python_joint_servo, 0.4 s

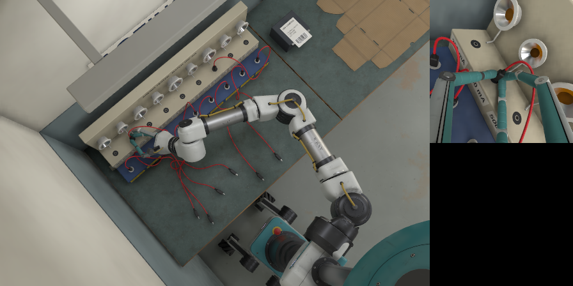R joints 90 29 -80 90 -140 50 -48, 806 57 117, 78 34 -52, 47 -87 13, 4, tips 0 -15 196, 3 4 198, -3 4 199. Torso joints 231. Base. Camera 381 68 1525, 12 -13 -98, -76 -64 0
arm.servo_j([1.564, 0.502, -1.402, 1.571, -2.439, 0.881, -0.844])
arm.gripper.move(0.004)
arm.move_thumb(0.000, -0.015, 0.196)
arm.move_index(0.003, 0.004, 0.198)
arm.move_middle(-0.003, 0.004, 0.199)
torso.move(0.231)
base.move(0.000, 0.000, 0.000)

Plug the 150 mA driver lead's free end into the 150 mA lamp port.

arm.servo_j([1.575, 0.497, -1.403, 1.566, -2.417, 0.899, -0.857])
arm.gripper.move(0.079)
arm.move_thumb(0.000, 0.026, 0.177)
arm.move_index(-0.049, -0.028, 0.158)
arm.move_middle(0.049, -0.028, 0.157)
torso.move(0.230)
